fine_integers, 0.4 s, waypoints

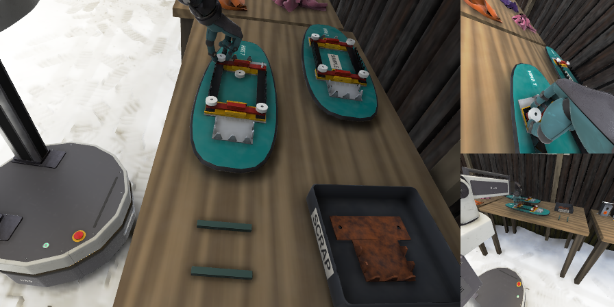R 649 115 918, -2 0 -100, 75 66 -1, 20, tips 14 29 122, 24 64 123, 6 64 123, -8 28 66, -17 31 57. Base. Camera 705 -640 1338, 1 68 -73, 99 10 10
64864,11471,91802,-12969,-28453,149,1990,1427,2886,12152,2369,6376,12289,580,6376,12291,-799,2788,6628,-1669,3063,5723,0,0,0

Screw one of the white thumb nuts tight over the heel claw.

64819,11626,91802,-23504,-20774,190,542,1722,4249,11748,2229,5556,12101,571,5747,12076,-798,2918,6252,-1637,3096,5730,11,-4,-1
